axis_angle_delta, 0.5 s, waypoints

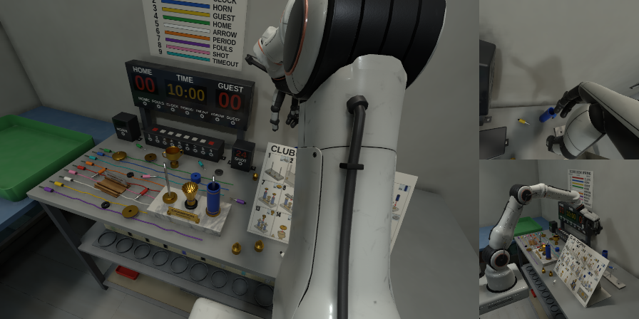R 755 97 255, -1 0 -100, 77 -64 -1, 55, tips 21 28 177, 34 104 178, 9 104 178, -14 57 94, -30 55 85. Base. Camera 21 93 634, 77 16 -62, 27 -96 8

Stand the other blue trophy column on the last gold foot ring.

position: 6.9 -7.7 -3.7; rotation: -0.76 -0.63 -0.15 0.7; gripper: 5.5; thumb: 0.0 -0.1 0.0; index: 0.0 0.0 0.0; middle: 0.0 0.0 0.0; ring: 0.0 0.1 -0.1; little: 0.0 0.0 0.0
base: 0.0 -0.1 0.0
